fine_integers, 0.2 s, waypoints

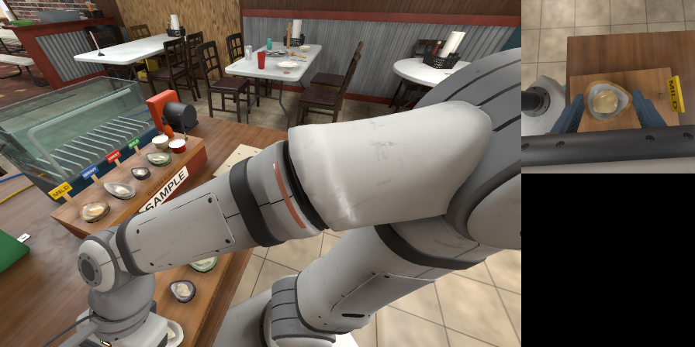R 92 301 64, -39 34 -86, 67 74 -1, 64. Base. Camera -1 115 498, 67 -31 -68, -42 -91 0
9165,30081,6360,-9524,-24425,-2514,6383,0,0,0

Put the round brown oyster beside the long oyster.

9181,30128,5933,-9524,-24424,-2516,6076,18,10,10
